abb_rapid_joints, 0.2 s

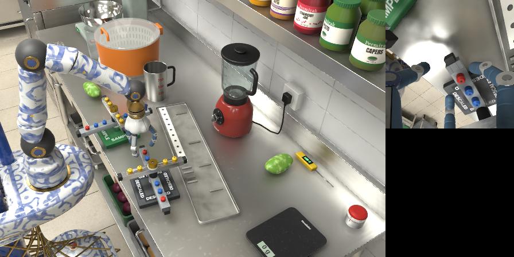R joints 12 4 -5 122 0 54 53, 390 -99 102, 0 0 -100, 34 -94 0, 72, tips 0 -44 146, 38 22 147, -38 22 146. Torso joints 522. Base. Camera 27 -1113 1107, 38 65 -65, 87 -49 2
MoveAbsJ [11.7,4.4,-5.1,121.8,0.3,53.9,52.9], vmax, fine, tool0;
g_MoveTo 71.5;
Set_thumb [0.0,-44.1,146.4];
Set_index [37.6,21.7,146.7];
Set_middle [-37.8,22.2,146.4];
Set_torso [522.1];
Set_base [0.0,0.0,0.0];

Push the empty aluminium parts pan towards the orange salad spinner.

MoveAbsJ [11.5,4.2,-4.9,120.9,0.2,55.0,52.2], vmax, fine, tool0;
g_MoveTo 77.6;
Set_thumb [0.0,-47.6,146.4];
Set_index [41.1,23.7,146.7];
Set_middle [-41.3,23.7,146.4];
Set_base [0.0,0.1,0.0];
